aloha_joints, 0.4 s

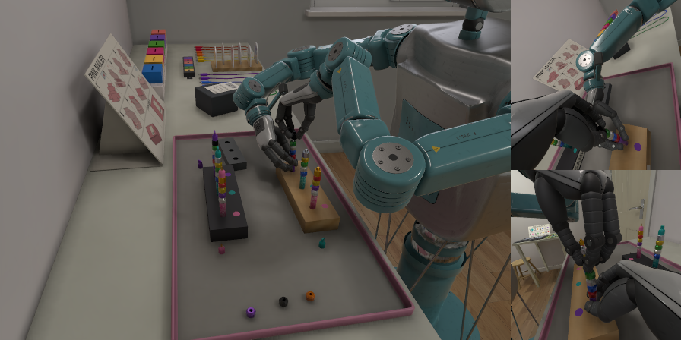R joints 78 44 -77 93 127 -62 -13, 438 -78 64, -65 35 -67, 48 88 0, 6, tips 16 37 123, 23 56 124, 6 59 125. L joints 90 9 -70 115 53 -92 56, 439 -75 147, 0 0 -100, -77 64 0, 5, tips 15 -36 124, 24 -56 125, 6 -57 125. Torso joints 204. Base. Camera 686 693 547, -17 -83 -54, -98 18 3
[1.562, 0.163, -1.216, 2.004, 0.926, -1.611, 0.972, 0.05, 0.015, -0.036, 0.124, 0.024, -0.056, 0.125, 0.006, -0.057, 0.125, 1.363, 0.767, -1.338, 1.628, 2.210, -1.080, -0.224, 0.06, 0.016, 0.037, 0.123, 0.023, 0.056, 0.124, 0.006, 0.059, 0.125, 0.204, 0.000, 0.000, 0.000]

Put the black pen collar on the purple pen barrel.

[1.552, 0.166, -1.225, 2.006, 0.913, -1.603, 0.972, 0.00, 0.017, -0.049, 0.120, 0.022, -0.049, 0.122, 0.006, -0.052, 0.123, 1.363, 0.767, -1.338, 1.628, 2.210, -1.080, -0.224, 0.00, 0.017, 0.051, 0.118, 0.022, 0.051, 0.123, 0.006, 0.052, 0.121, 0.204, 0.000, 0.000, 0.000]
